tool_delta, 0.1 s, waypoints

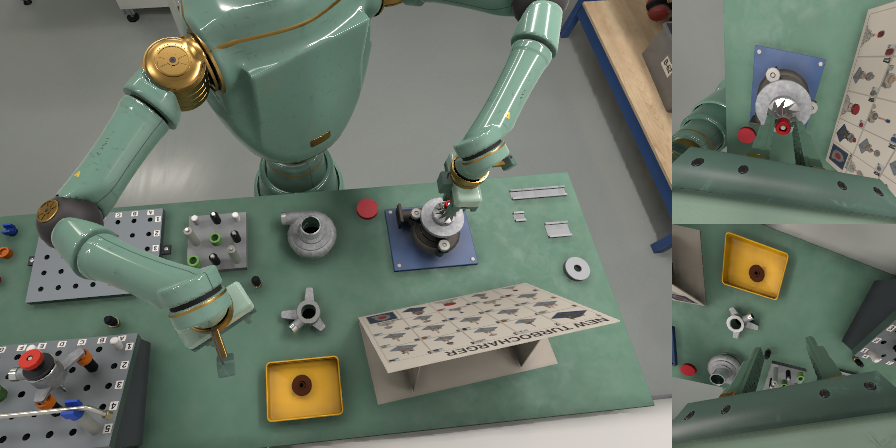R -177 758 148, 0 100 0, -82 0 -58, 58. L 256 827 430, -1 100 0, 4 0 -100, 26. Base. Camera 1014, 1 91 42, 100 -1 0

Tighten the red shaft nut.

R500500500500500500500 L500499500500500467500 B500500500
